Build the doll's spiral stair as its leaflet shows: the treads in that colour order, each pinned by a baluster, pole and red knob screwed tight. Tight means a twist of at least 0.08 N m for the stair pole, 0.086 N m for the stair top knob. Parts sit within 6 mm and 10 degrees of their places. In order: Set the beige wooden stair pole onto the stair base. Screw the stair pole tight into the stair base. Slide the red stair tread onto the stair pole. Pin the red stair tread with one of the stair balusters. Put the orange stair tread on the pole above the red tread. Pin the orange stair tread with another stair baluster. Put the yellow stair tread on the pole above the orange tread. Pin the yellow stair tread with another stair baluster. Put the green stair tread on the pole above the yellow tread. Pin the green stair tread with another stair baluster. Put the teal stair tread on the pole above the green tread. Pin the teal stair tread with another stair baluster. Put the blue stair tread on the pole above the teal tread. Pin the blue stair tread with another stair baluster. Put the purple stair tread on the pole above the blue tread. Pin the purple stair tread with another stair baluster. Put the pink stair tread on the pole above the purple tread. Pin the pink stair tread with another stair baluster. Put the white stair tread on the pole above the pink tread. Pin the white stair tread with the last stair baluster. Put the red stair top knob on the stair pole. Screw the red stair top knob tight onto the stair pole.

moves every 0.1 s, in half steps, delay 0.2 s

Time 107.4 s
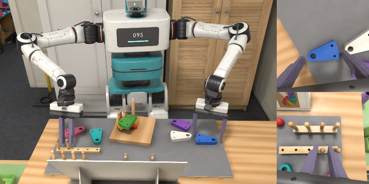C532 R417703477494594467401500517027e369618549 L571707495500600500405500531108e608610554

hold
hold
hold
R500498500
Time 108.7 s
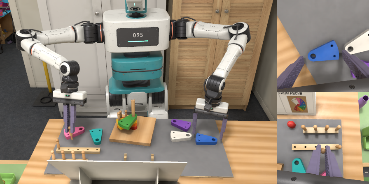C532 R424687481494594466401500516012e369613549 L571707495500600500405500531108e608610554

R604486547
R604488547
R604488547
R599486543e581474453
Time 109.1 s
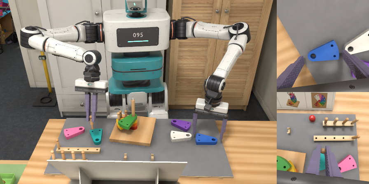C532 R447681491494594466401499517012e381607538 L571707495500600500405500531108e608610554

R592488541
R569492532
R545496521
R522496508
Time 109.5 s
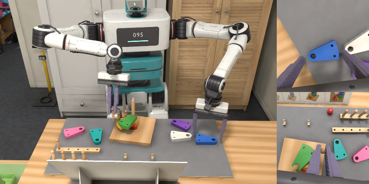C532 R469678500494594466401499517012e399602527 L571707495500600500405500531108e608610554

hold
R500500500
hold
hold
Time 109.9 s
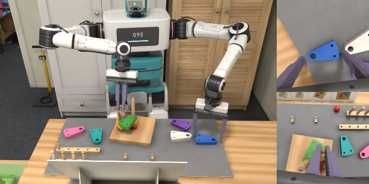C532 R475678503494594467401500517012e405601525 L571707495500600500405500531108e608610554

R499504497502500501500
R498508495504500500500
R498508493504500500500
R498508493505500498500
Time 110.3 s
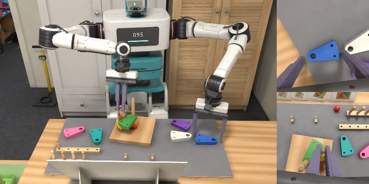C532 R475678503494594468401500517012e405601525 L571707495500600500405500531108e608610554

R500510496507500498500
R499510497
R501510498503500499500
R500512500
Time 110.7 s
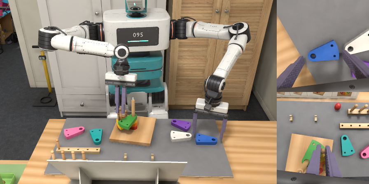C532 R474680502495596472401500517012e404603525 L571707495500600500405500531108e608610554

R499512502
R499512502
R500510500
R500510500
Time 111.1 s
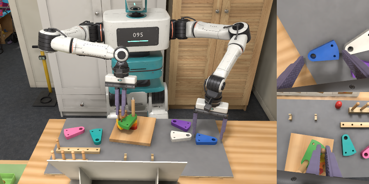C532 R474683502496596473401500517012e403605524 L571707495500600500405500531108e608610554

R500512500
R500512500
R500512500499500502500
R500510500
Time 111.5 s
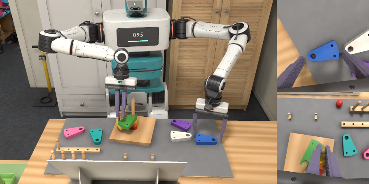C532 R474685502496596473401500517012e404606524 L571707495500600500405500531108e608610554

R500510500
R500512500
R499512502
hold
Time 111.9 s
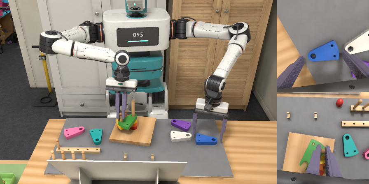C532 R475688502495596472401500517012e404607523 L571707495500600500405500531108e608610554

hold
R500504500502500501515
hold
hold
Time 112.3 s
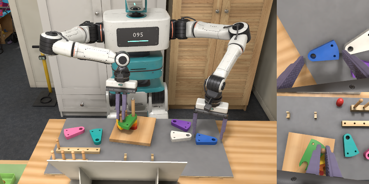C532 R475689502495596472401500517012e404608523 L571707495500600500405500531108e608610554

hold
R499494497
R497480490501502498500
R494468481503506497500
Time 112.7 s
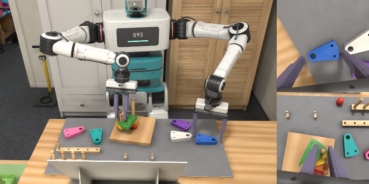C532 R475689502495596473401499517027e405608523 L571707495500600500405500531108e608610554

R480476467511518498500
R467496458519534494500
R453526455528552489500
R440548461534566483540e464536510
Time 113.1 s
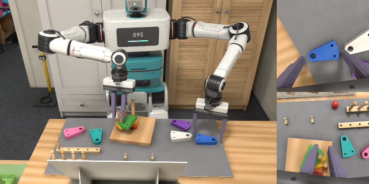C532 R471684496494598479404500527027e403606524 L571707495500600500405500531108e608610554

R433562486536572477540
R431564513532574471540
R433560537527572467540
R439550548521564467540
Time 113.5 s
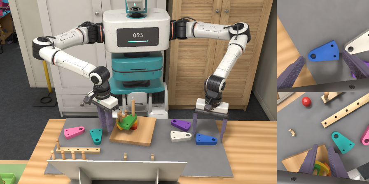C532 R458695491506600506429500570042e394614527 L571707495500600500405500531108e608610554

R455538541513544477537
R471524527505526487500
R486512514502512494500
hold
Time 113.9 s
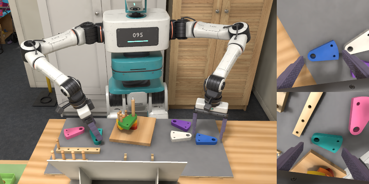C532 R446705500530595512464500593108e375624542 L571707495500600500405500531108e608610554

hold
hold
R498510499
R498524499
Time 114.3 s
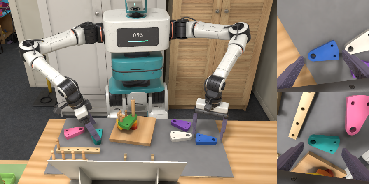C532 R445706501532594511467500594108e372625545 L571707495500600500405500531108e608610554

R498530499
R498530499
R500524500
R500514500500500500460
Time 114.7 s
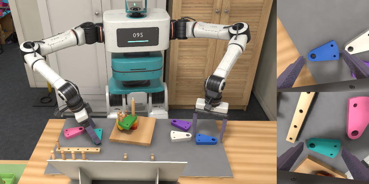C532 R445711501532594512467500594108e372626544 L571707495500600500405500531108e608610554

R500506500500498500460
R500502500500498500460
R500500500500500500500
R500500500500500500460
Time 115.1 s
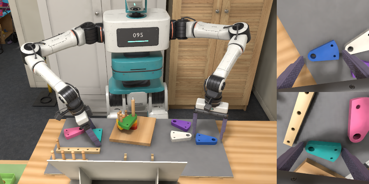C532 R445714501532594512466500594108e373628544 L571707495500600500405500531108e608610554

R500500500500500500490
R500496500500502500490
R500478500500506500490
R501452498500512500500e490474509
R503420497500524500500
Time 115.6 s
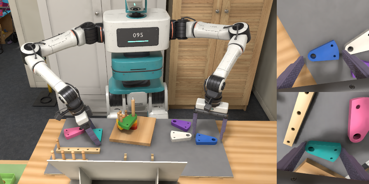C532 R445714501532594512466500594096e373628544 L571707495500600500405500531108e608610554

R508396496500540500500
R520392497500564500500
R531402497501584498500
R536424496501590498500
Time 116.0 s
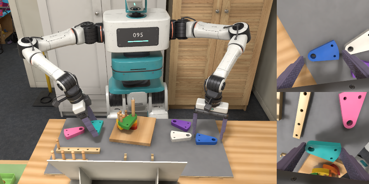C532 R446697500534594505485500599096e369621548 L571707495500600500405500531108e608610554

R536444496503588499500
R537458499502588501500e522464474
R535466498500588500500e535458464
R535470498500590500500
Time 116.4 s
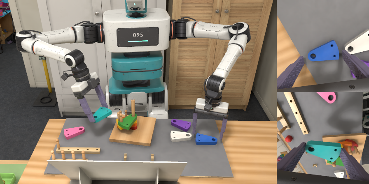C532 R453680499530594483549500587096e368615550 L571707495500600500405500531108e608610554

R533476502501590498500
R533478502500592500500
R533476504500596500500
R535476504500598500500e605452447
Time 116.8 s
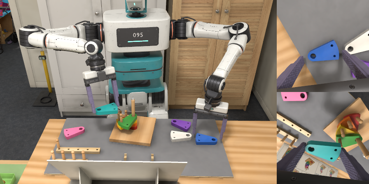C532 R460673499513594468593500537096e379606539 L571707495500600500405500531108e608610554

R535476509500598500500
R537476510498596499500
R541476511498596499500
R544474514500596500500e601474486
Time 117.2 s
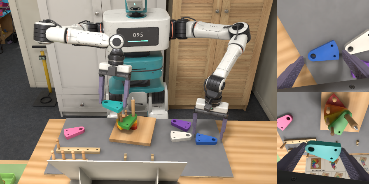C532 R468668500488594468594500465096e402597527 L571707495500600500405500531108e608610554

R548476516498596499500e599458503
R550480514498588499500e594446518
R548484514498576499500e586446528
R541496511499558497500e567460525
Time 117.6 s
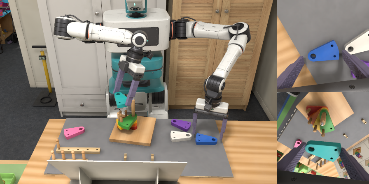C532 R478662503469594485545500411096e425590524 L571707495500600500405500531108e608610554

R528512506499538497500e544482514
R515516501499522497500
R506510500
R502502501500502500500
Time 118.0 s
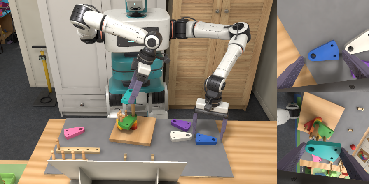C532 R487662506465594500501500400096e440581529 L571707495500600500405500531108e608610554

hold
hold
R499510502
R499520502
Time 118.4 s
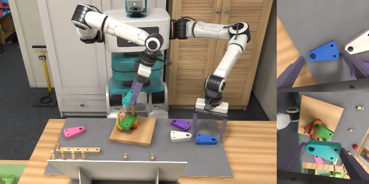C532 R487663506466594501496500400096e441582529 L571707495500600500405500531108e608610554

R500526500
R502526501
R502528501
R500532500
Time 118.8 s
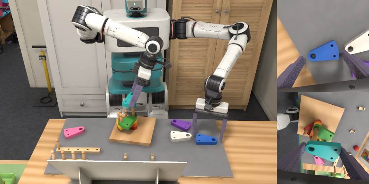C532 R487667506466594501496500400096e442584528 L571707495500600500405500531108e608610554

R500546500
R500560500
R500566500
R500564500
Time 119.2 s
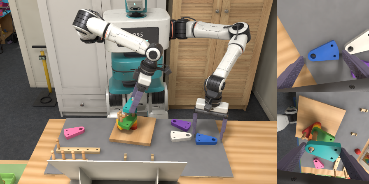C532 R488675506466594501496500400096e443587526 L571707495500600500405500531108e608610554

R498552499505500498500
R500536500510500497500
R500520500
hold
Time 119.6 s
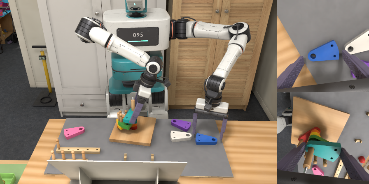C532 R488688506466594503496502400096e444594523 L571707495500600500405500531108e608610554

hold
hold
R499498502500500500512
hold
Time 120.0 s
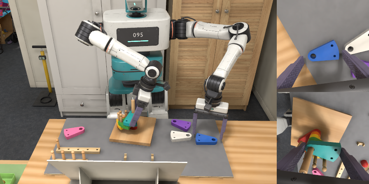C532 R488691506467594505496504400096e444596523 L571707495500600500405500531108e608610554

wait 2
R500500500
hold
R496492499
R487474500501498498500
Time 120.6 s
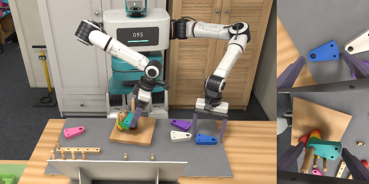C532 R488691506467594505496504400108e444596523 L571707495500600500405500531108e608610554

R470456495502486494500
R445446486502468490500
R422458475502446484500
R406482465504430478500
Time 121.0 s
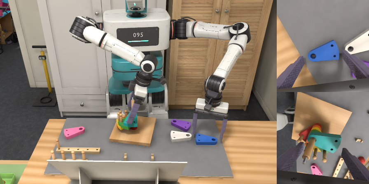C532 R483684505469595503505505400108e439592523 L571707495500600500405500531108e608610554

R401502463508420478500
R405514463513414477500
R411522465518414481460
R416522469519416484460e409564526
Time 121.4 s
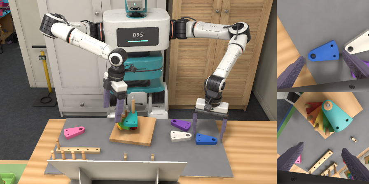C532 R462680498487599495557503418108e408590528 L571707495500600500405500531108e608610554

R417520471522416487460e430570521
R412520474523416489460
R406520471526416495460
R399520469526414499460
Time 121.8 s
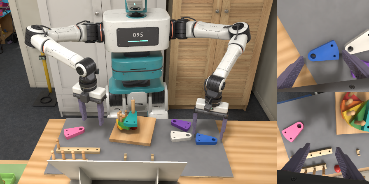C532 R443685491500600507595502470068e387604534 L571707495500600500405500531108e608610554

R395522467525416501500
R395522467522422504500
R405518469516436508500
R429512473510456508500
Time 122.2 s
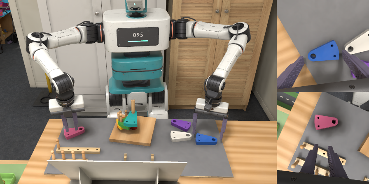C532 R420690484492597525595499532027e387611532 L571707495500600500405500531108e608610554

R456506481506474507500
R479502492
hold
R501500498
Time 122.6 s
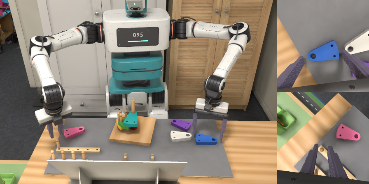C532 R407692480481594529582499558027e391614529 L571707495500600500405500531108e608610554

hold
R503504499
R502514501
R502526501
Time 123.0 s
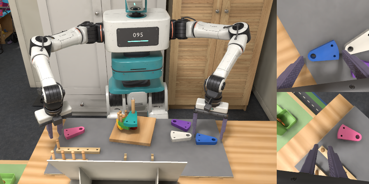C532 R406692480480594528582500558027e391614529 L571707495500600500405500531108e608610554

R500536500
R500538500
R500532500
R500522500
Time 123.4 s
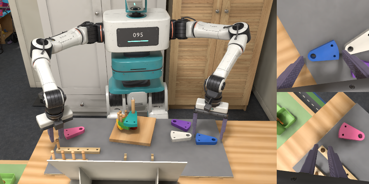C532 R407699480480594528582500558027e391617528 L571707495500600500405500531108e608610554

R500516500
R500510500500500500473
hold
hold
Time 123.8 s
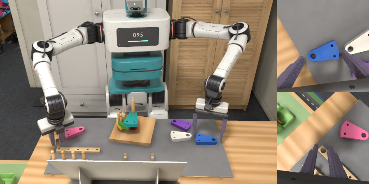C532 R407703480480594528582500558027e392619528 L571707495500600500405500531108e608610554

hold
hold
hold
R500494500
R500480500
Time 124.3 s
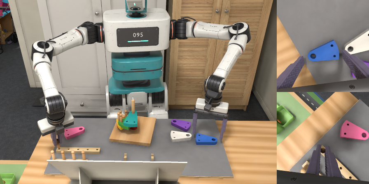C532 R407704480480594528582500558012e392620528 L571707495500600500405500531108e608610554

R502462501e496476505
R506448500500498500500e498466506
R519438505e500466504
R545434512500496500500
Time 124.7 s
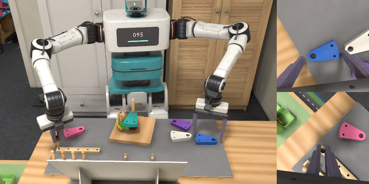C532 R407698480480594528581500558012e392617528 L571707495500600500405500531108e608610554

R571438520500492500500
R595454527502490501500
R607470529502490501500
R610478530503488499500
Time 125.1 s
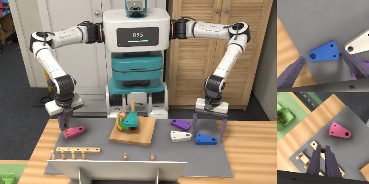C532 R419684483479594526579501562012e393610528 L571707495500600500405500531108e608610554

R610482530501488498500
R610482530501488498500
R610482530501488498500
R610482530500488500500e575484483
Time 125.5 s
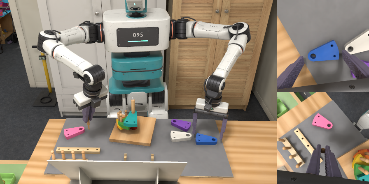C532 R443679490476594524573500569012e403606524 L571707495500600500405500531108e608610554

R608484530500490500500e580484487
R605484528501492498500
R591486525501492498500
R566490518
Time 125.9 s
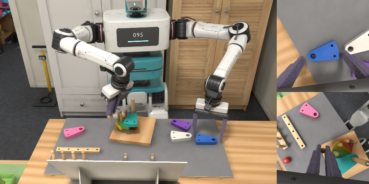C532 R468675496474594523566500575012e419603520 L571707495500600500405500531108e608610554

R541494511501498498500
R518498504
hold
hold
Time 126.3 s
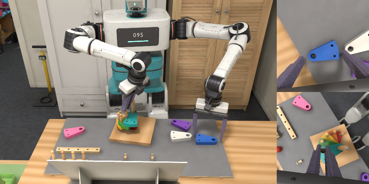C532 R480673500474594522564500577012e431603519 L571707495500600500405500531108e608610554

hold
R499502497 L500504500
R498506495501500496500 L497508501
R496508494502500494500 L497508501
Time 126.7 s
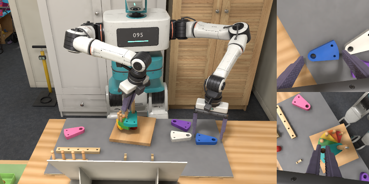C532 R481673500474594522564499577012e431603519 L571707495500600500405500531108e608610554

R497510497502500494500 L498508499
R498510499503500493500 L500510500
R498512499 L500512500
R500512500 L500512500
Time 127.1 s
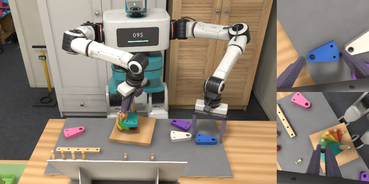C532 R480675499478595524564496577012e430604519 L571709495500600500405500531108e607611553

R500510500 L500510500
R502510501 L500510500
R500512500 L500510500
R500512500 L500512500
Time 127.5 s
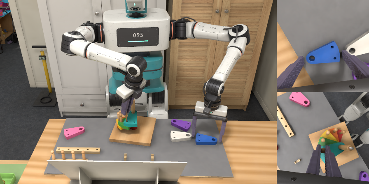C532 R480678499479595524564494577012e428606519 L571712495500600500405500531108e607612553

R500510500 L500512500
R500510500 L498510499
R500512500 L500510500500500500460
R500512500 L500506500500500500460
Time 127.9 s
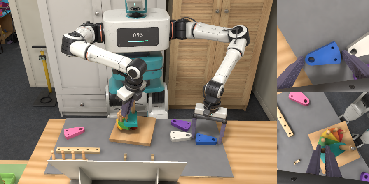C532 R480680499479595524564494577012e428607518 L571714495500600500405500531108e607613552

R500510500 L500502500500500500460
R500510500 L500500500500500500490
R500512500 L500500500500500500490
R500514500 L500500500500500500490
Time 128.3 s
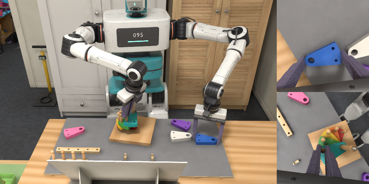C532 R480682499480595524564494577012e428608518 L571715495500600500405500531096e607614552

hold
R498500499
hold
hold
